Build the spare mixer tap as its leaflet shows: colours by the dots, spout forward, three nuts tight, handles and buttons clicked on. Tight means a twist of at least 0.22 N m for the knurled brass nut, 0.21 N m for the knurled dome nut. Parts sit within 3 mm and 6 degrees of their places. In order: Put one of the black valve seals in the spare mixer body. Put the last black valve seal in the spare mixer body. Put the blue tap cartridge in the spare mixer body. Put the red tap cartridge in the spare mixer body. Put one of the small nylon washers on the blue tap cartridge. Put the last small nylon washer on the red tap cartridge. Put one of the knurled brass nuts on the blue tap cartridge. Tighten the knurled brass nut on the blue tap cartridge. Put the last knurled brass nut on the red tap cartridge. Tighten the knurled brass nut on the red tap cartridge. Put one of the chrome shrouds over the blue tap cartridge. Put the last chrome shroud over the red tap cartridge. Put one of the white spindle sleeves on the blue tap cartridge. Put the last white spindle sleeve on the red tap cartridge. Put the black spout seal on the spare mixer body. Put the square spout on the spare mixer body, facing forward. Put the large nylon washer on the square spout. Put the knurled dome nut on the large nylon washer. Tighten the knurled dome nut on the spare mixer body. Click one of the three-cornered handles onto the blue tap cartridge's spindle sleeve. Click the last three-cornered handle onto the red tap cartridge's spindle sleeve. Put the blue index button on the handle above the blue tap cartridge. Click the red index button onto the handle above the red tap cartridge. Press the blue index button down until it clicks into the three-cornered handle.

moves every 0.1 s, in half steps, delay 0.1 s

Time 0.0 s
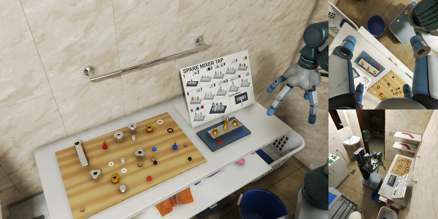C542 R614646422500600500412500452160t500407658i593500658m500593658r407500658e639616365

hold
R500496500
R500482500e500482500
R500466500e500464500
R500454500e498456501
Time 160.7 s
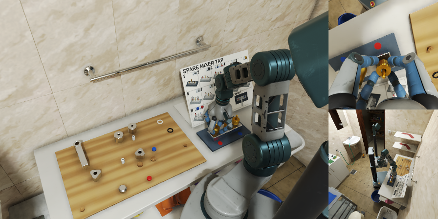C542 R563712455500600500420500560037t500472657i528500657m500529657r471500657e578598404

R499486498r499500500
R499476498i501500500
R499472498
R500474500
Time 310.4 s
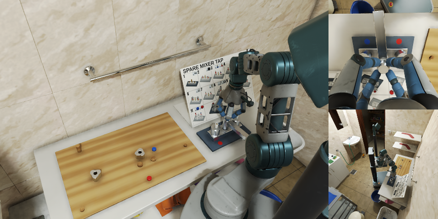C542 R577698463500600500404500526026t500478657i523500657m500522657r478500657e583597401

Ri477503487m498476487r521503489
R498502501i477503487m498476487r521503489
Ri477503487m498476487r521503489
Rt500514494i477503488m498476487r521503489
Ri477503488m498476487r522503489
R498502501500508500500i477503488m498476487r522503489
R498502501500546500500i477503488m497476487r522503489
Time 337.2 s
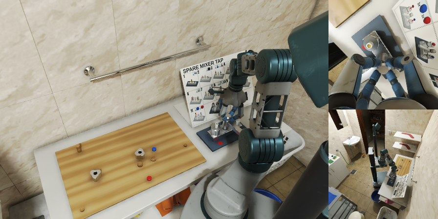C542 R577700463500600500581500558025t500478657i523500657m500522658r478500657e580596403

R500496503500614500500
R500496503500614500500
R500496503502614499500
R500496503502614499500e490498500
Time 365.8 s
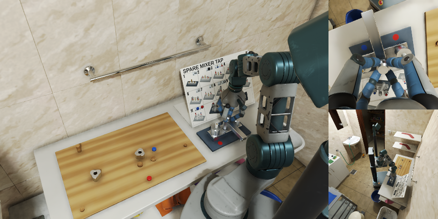C542 R577701464500600500416500554025t500477657i523500657m500521657r479500657e583598402

Rt500498500i502500500m500502500r498500500
Rt500496500i504500500m500504500r496500500
Rt500495500i506500500m500507500r494500500
R500498500t500494500m500507500r493500500
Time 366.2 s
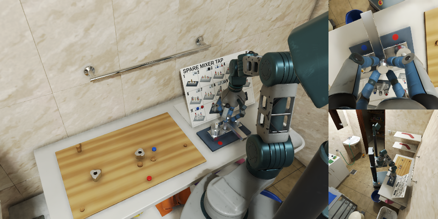C542 R576701463500600500417500555032t500473657i526500657m500524657r475500657e583598402

Rt500497500i503500500r495500500
hold
R500500500500478500500
R500500500500436500500
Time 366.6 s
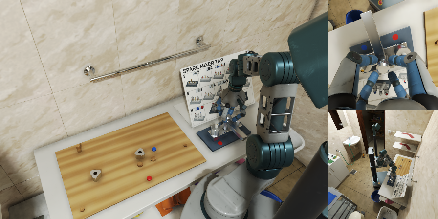C542 R576700463500600500416500554042t500469657i530500657m500530657r470500657e583598402

R500500500500406500500
R500500500500396500500
R499500498500420500500
R499500498500460500500
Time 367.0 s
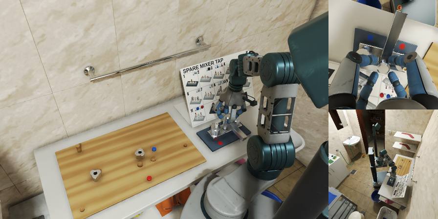C542 R576700464500600500400500492042t500469657i530500657m500531657r469500657e584598402

hold
hold
hold
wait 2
R500502500
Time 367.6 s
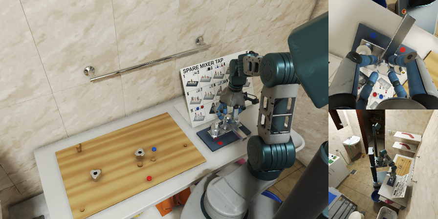C542 R576700463500600500402500482042t500469657i530500657m500531657r469500657e584598402

hold
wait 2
Rt500504500i495500500m500495500r504500500
hold
Rt500504500i495500500m500495500r504500500
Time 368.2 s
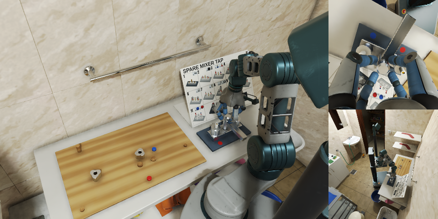C542 R576701463500600500402500482041t500470657i529500657m500530657r470500657e584598402

Rt500504500i495500500m500495500r504500500
Rt500504500i495500500m500495500r504500500
Rt500504500i501500500m500495500r504500500
Rt500499500i501500499m500499500r504500500
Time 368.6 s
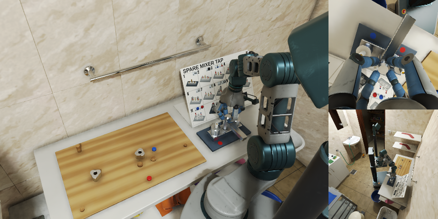C542 R576701463500600500402500482030t500475657i525500658m500524658r475500657e584598402

Rt500501500i496500499m500498499r501500500
R500500500500516500500t500509496i484500494m500487494r511500495
R502500499500548500500t500515493i476500489m500478489r519500490
R500500500500570500500t500515493i477500489m500478489r520500490
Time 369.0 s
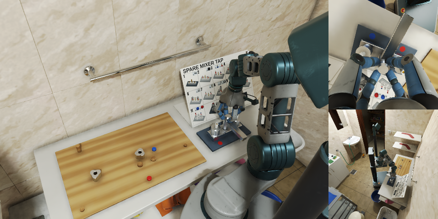C542 R576701463500600500400500491027t500476657i523500657m500522657r477500657e584598402

R500500503500578500500t500513494r520500489e503502500
R501498502500570500500t500515493i476500488m500476487r523500488
R501498502500556500500t500517492i473500485m500473485r525500486
R500498500500540500500t500519491i470500483m500471483r527500484
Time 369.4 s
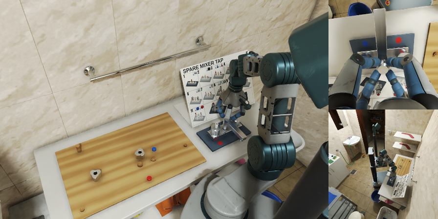C542 R576701463500600500409500541025t500477657i523500658m500521657r478500657e584598402

R500498500500526500500
R500498500500514500500
hold
hold
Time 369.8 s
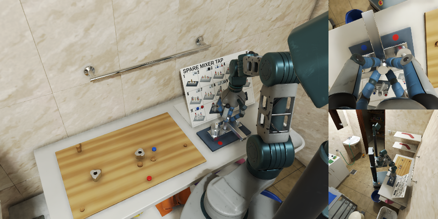C542 R576701463500600500416500554025t500477657i522500658m500521657r478500657e583598403

hold
R500498500500504500500
Rt500510496i484500493m500485493r514500494
Rt500499500i499500500m500501500r499500500
Rt500498500i502500500m500502500r498500500
Rt500496500i504500500m500504500r496500500
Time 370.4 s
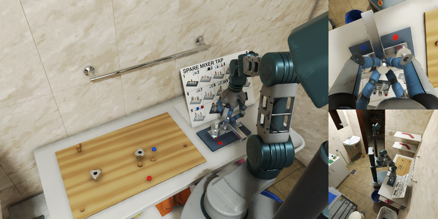C542 R576701463500600500416500555026t500476657i523500658m500522657r478500657e583598403

Rt500490500i511500499m500512500r490500500
Rt500488500i514500499m500514500r487500500
Rt500492500i510500499m500510499r490500500
Rt500497500i504500500m500504500r495500500
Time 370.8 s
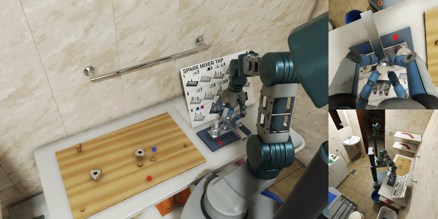C542 R577701463500600500417500556047t500466657i533500658m500532658r468500657e583598403

Rm500501500
hold
R500496500
R500488500
R500476500500492500500
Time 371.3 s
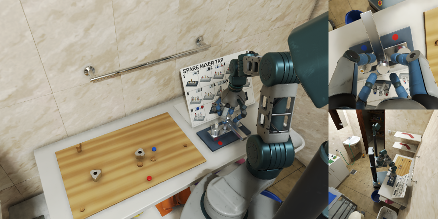C542 R577700463500600500417500556054t500463657i537500658m500536657r464500657e583598402

R500464500500476500500
R500460500500466500500
R500458500500462500500
R499468498500470500500
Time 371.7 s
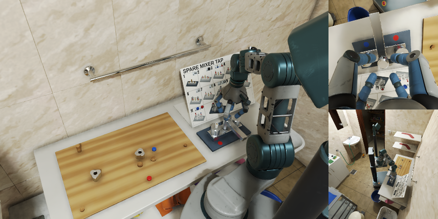C542 R577694464500600500410500543054t500463657i537500658m500536657r464500657e584597399

hold
R500498500
hold
hold
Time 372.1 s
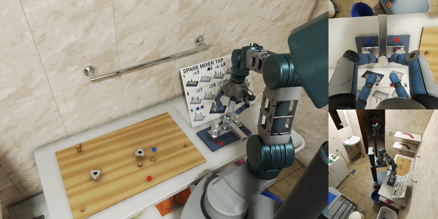C542 R576690463500600500405500530054t500463657i537500658m500536657r464500657e584596397

R480502493500496500500
R457506485500492500500
R434510477500486500500
R418512468500480500500
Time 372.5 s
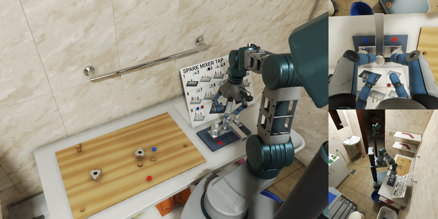C542 R572690462500600500404500528054t500463657i537500658m500536657r464500657e583596397

R407514464500474500500
R397516461500470500500
R395516461500468500500
R395516461498466501500
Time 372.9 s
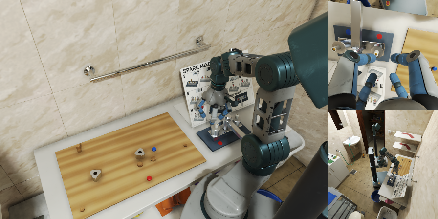C542 R553693455500600500401500510054t500463657i537500658m500536657r464500657e578595396

R395516461498464501500
R393518459500464500500
R395516461500464500500
R395516461498462501500
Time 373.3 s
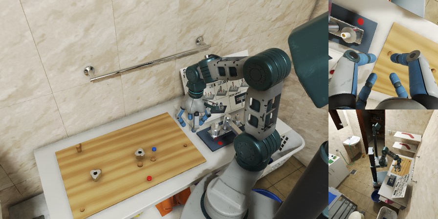C542 R530697446501600500401501484054t500463657i537500658m500536657r464500657e569595398

R395516461498462501500
R395516461501464502500
R395516461501466502500e439516515
R396516459498468501500
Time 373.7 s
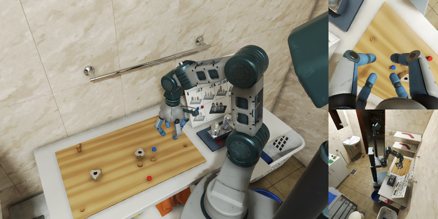C542 R508700438501600500409501458054t500463657i537500658m500536657r464500657e556596402

R400516461498470501500
R402518465501474502500
R416520470501480502500
R435524476500486503500
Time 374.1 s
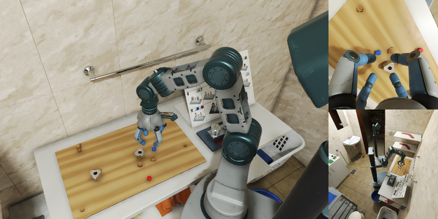C542 R486704430501600500421501439054t500463657i537500658m500536657r464500657e541600405

R459528485498492501500
R480528493500496500500
R492518496
hold
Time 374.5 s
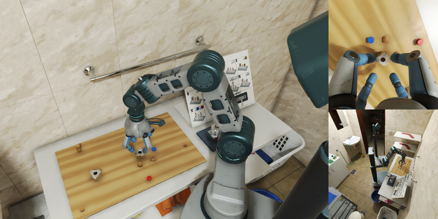C542 R476710426501600500425500434054t500463657i537500658m500536657r464500657e531603406

hold
hold
R502508499
R503518498500498500500
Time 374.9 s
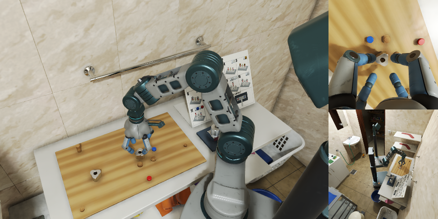C542 R476711426500600500425500433054t500463657i537500658m500536657r464500657e531603406

R503522498
R503522498
R502524499
R500526500
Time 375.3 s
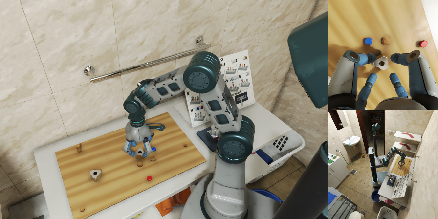C542 R477715425501600500426500433054t500463657i537500658m500536657r464500657e529604407

R500526500
R500526500
R500522500
R500516500
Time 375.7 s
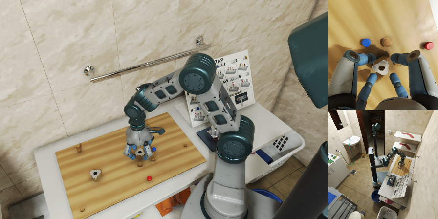C542 R477721425501600500426500433054t500463657i537500658m500536657r464500657e526606408

hold
hold
hold
Rt500504500i495500500m500495500r504500500
hold
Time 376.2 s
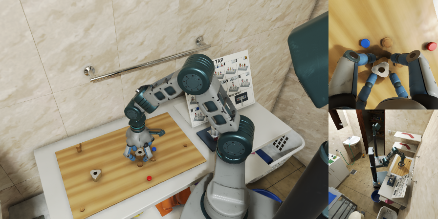C542 R477722425500600500426500433054t500464657i537500658m500536657r464500657e525607408

Rt500504500i495500500m500495500r504500500
Rt500504500i495500500m500495500r504500500
Rt500504500i495500500m500495500r504500500
Rt500504500i495500500m500495500r504500500
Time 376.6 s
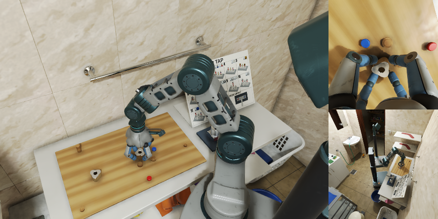C542 R477722425500600500426500433041t500469657i530500658m500530657r469500657e525607408

Rt500504500i495500500m500495500r504500500
Rt500504500i495500500m500495500r504500500
Rt500499500i494500500m500499500r499500500
Rt500508497i487500494m500487494r513500495
Rt500517492i474500486m500473486r526500487
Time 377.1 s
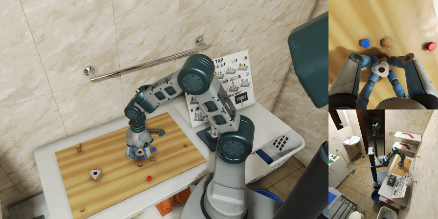C542 R477722425500600500426500433035t500472658i526500658m500526658r471500658e525607408

Rt500524487i466500478m500465478r537500478
R500498500
R500492500
R500482500i469500480
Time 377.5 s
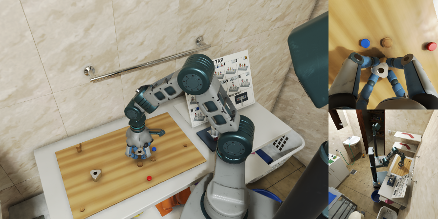C542 R477722425500600500426500433029t500474656i522500656m500523657r473500657e525607408

R500474500
R500472500
R500470500
R500470500m499468480
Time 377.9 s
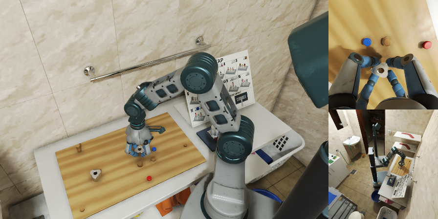C542 R477718425500600500426500433029t500474656i522500656m500523656r473500657e528605407

R500470500
R500476500m499468480
Rm498468480r537499478
Ri469499481m498468480r537499478
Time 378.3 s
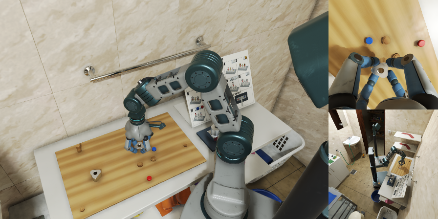C542 R477712425500600500426500433029t500474656i522500656m500523656r473500657e531603406

Ri469499481m498468480r537499478
Ri469499481m498468480r537499478
R504490502i469499481m498468480r537499478
R514476505500502500500i469499481m498468480r537499478
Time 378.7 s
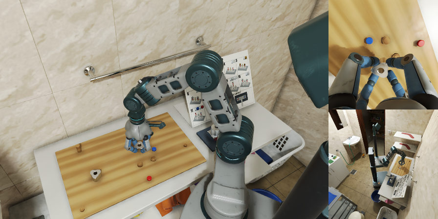C542 R477711425500600500426500433029t500474656i522500656m500523656r473500657e531603406

R535468514500506500500i469499481m498468480r537499478
R559468524500510500500i469499481m497468480r537499477
R581474533500516500500i469499481m497468480r537499477
R594480538500520500500i470499481m497468480r537499477
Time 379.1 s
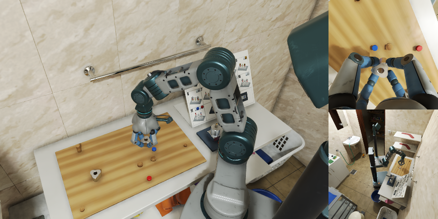C542 R486705429500600500422500437029t500474656i522500656m500523656r473500657e539600405

R598482540500524500500i470499481m497468480r537499477
R599482541500526500500i470499481m497468480r537499477
R601482540499526498500t499522489i470499481m497468480r537499477
R601482540499528498500i470499481m497468480r537499477
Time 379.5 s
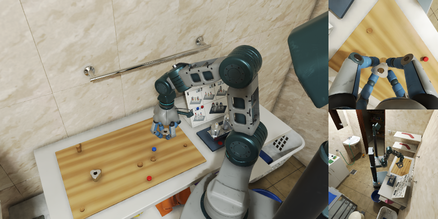C542 R507701438499600500412500452029t500474656i522500656m500523656r473500657e554596403

R598482540500530500500i470499481m497468480r537499477
R598482540500530500500t499522489i470499481m497468480r537499477
R601482540500530497500t499522489i470499482m496468480r537499477
R601482540500530497500t499522489i470498482m496468480r537499477
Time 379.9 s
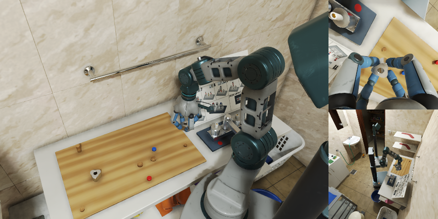C542 R528697446499600500404499472029t500474656i522500656m500523656r473500657e567595399

R599482541499530498500t499522489i470498482m496468480r537499477e543502491
R599482541500530500500t499522489i471498482m496468480r537498477
R600484539500530500500t499522489i471498482m496468480r537498477
R598484540502528499500t499522489i471498482m496469480r537498477
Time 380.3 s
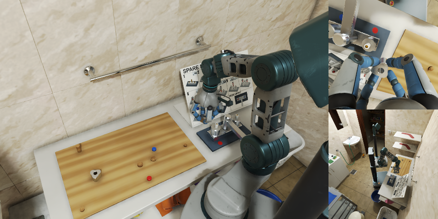C542 R550693455499600500400499494029t500474656i522500656m500522656r473500657e576595397

R599482541500528497500t499522489i471498482m496469480r537498477
R601482540502526499500t499522489i471498483m496469481r537498477
R598486540500524500500t499522489i471498483m496469481r537498477
R594492538500522500500t499522489i471498483m496469481r537498477
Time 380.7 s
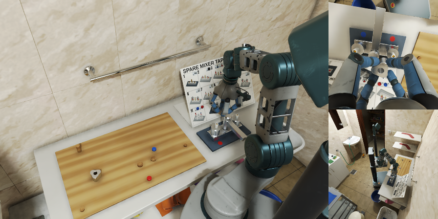C542 R571690463500600500401499514029t500474656i522500656m500522656r473500657e582596398

R582506534500518497500t499522489i471498483m496469481r537498477
R564522527500512497500t499522489i472498483m496469481r537498477
R542532517502506499500t499522489i472498483m495469481r537498477
R521534509502504499500t499522489i472498483m495469481r537498476
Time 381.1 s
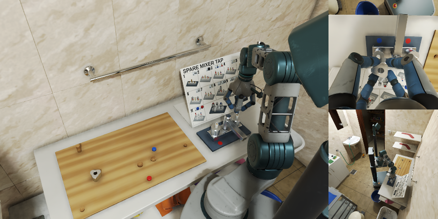C542 R587692470500600499403500525029t500474656i522500656m500522656r473500657e586598403

R507526502t499522489i472498483m495469481r537498476
R500512500t499522489i472498483m495469481r537498476
Ri472498483m495469481r537498476
Rt499522489i472498484m495470482r537498477
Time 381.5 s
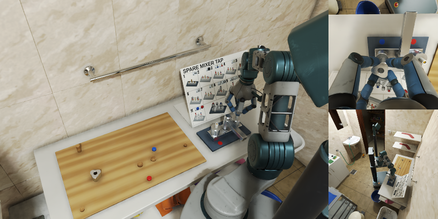C542 R589697470500600500403500526029t500474656i522500656m500522656r473500657e587599406

Rt499522489i472498484m495470482r537498477
R498502501t499522489i473498484m495470482r537498477
R499506498500498500500t499522489i473498484m495470482r537498477
R499510498t499522489i473498484m495470481r537498476
R499512498t499522489i473498484m495470481r537498476
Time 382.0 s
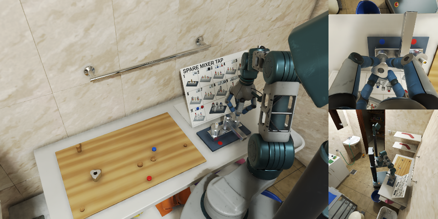C542 R589697470500600500403500526029t500474656i522500656m500522656r473500657e587599406

R499510498t499522489i473498484m495470482r537498476
R500510500t499522489i473497484m495470482r537498476
R500514500t499522489i473497484m494470482r537498476
R500524500t499522489i473497484m494470482r537498476
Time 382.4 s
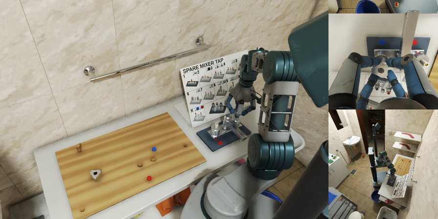C542 R589700470500600500403500525029t500474656i522500656m500522656r473500657e587600407

R500526500t499522489i473497485m494470482r537498476
R500520500t499522489i474497485m494470482r537498476
R500512500t499522489i474497485m494470482r537498476
Rt499522489i474497485m494470482r537497476
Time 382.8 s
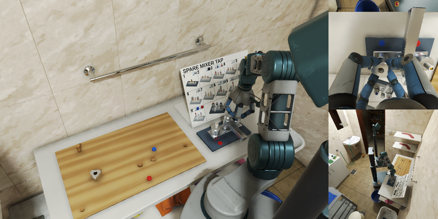C542 R589705470500600500403500525029t500474656i522500656m500522656r473500657e587601409

Rt499522489i474497485m494470482r537497476
Rt499522489i474497485m494470482r537497476
Rt499522489i474497485m494470482r537497476
R500502500t499522489i474497485m494471482r537497476
R500496500t499522489i474497485m494471482r537497476
R500494500t499522489i474497485m494471482r537497476e506504495
